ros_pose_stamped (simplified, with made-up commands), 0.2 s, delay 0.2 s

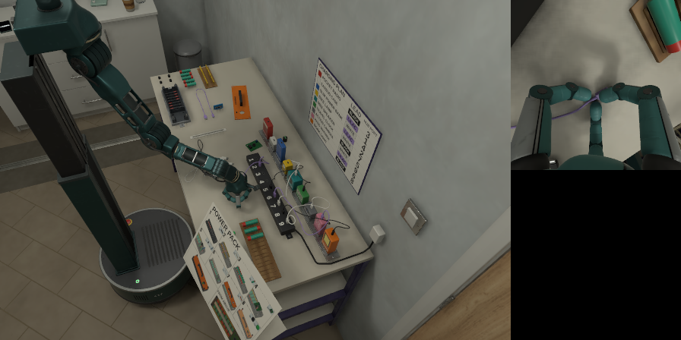R 467 -283 0, -3 -18 -98, -96 -29 8, 14, tips 0 -17 136, 12 7 134, -14 8 136. Base. Camera 221 -1145 1298, 22 60 -77, 94 -34 1
pose: {position: {x: 0.4667, y: -0.2829, z: -0.0001}, orientation: {x: 0.801, y: -0.592, z: 0.042, w: 0.080}}
gripper: {position: 0.0145}
thumb: {thumb_x: 0.0000, thumb_y: -0.0165, thumb_z: 0.1365}
index: {index_x: 0.0125, index_y: 0.0072, index_z: 0.1339}
middle: {middle_x: -0.0136, middle_y: 0.0079, middle_z: 0.1363}
base: {forward: 0.0000, left: 0.0000, turn_left: 0.000}

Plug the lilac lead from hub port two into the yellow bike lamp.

pose: {position: {x: 0.4640, y: -0.2807, z: -0.0099}, orientation: {x: 0.801, y: -0.592, z: 0.035, w: 0.078}}
gripper: {position: 0.0053}
thumb: {thumb_x: 0.0000, thumb_y: -0.0090, thumb_z: 0.1364}
index: {index_x: 0.0104, index_y: 0.0062, index_z: 0.1369}
middle: {middle_x: -0.0081, middle_y: 0.0049, middle_z: 0.1360}
